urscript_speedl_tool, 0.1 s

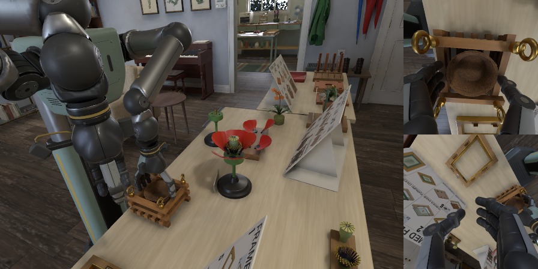R -182 287 337, 1 100 0, -48 0 88, 21, tips 0 -20 145, 23 18 147, 0 19 147, -23 18 147. L -189 527 611, -1 100 2, 87 2 -50, 105, tips 0 62 145, 23 -59 147, 0 -61 146, -23 -60 147. Base. Camera 607, -3 48 88, 100 7 0

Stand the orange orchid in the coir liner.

speedl(in_tool([0.000, 0.000, 0.000, 0.00, 0.00, 0.00]), a=5) # right
rq_move(214) # right
set_thumb([0.000, 0.000, 0.000]) # right
set_index([0.000, 0.000, 0.000]) # right
set_middle([0.000, 0.000, 0.000]) # right
set_ring([0.000, 0.000, 0.000]) # right
speedl(in_tool([0.000, -0.001, -0.083, 0.00, 0.00, 0.00]), a=5) # left
rq_move(42) # left
set_thumb([0.000, 0.000, 0.000]) # left
set_index([0.000, 0.000, 0.000]) # left
set_middle([0.000, 0.000, 0.000]) # left
set_ring([0.000, 0.000, 0.000]) # left
set_base([0.000, 0.000, 0.00])
